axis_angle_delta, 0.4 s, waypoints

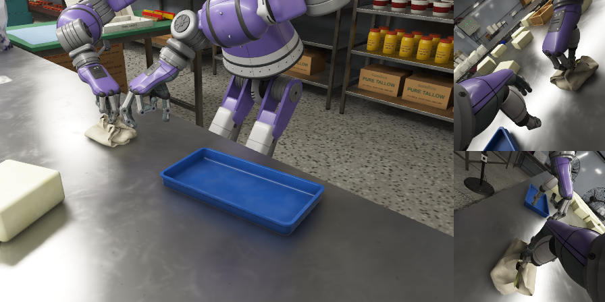R 471 14 53, 0 1 -100, 0 100 1, 0, tips 17 40 125, 23 48 125, 8 49 126, -10 43 55. L 456 165 92, 1 -1 -100, -95 32 -1, 63, tips 15 -8 125, 24 -86 125, 6 -85 125, -10 -40 66. Base. Camera 944 931 466, -62 -64 -46, -72 69 0

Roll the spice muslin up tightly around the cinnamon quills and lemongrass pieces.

right position: 0.3 0.0 -0.1; rotation: -0.13 -0.92 -0.38 0.1; thumb: 0.1 2.1 -0.8; index: -0.2 -0.8 -0.3; middle: -0.3 -1.0 -0.5; ring: 0.0 -0.1 0.0
left gripper: 5.8; thumb: 0.0 -0.3 -0.1; index: 0.0 0.5 0.0; middle: 0.0 0.5 0.0; ring: 0.0 0.0 0.0
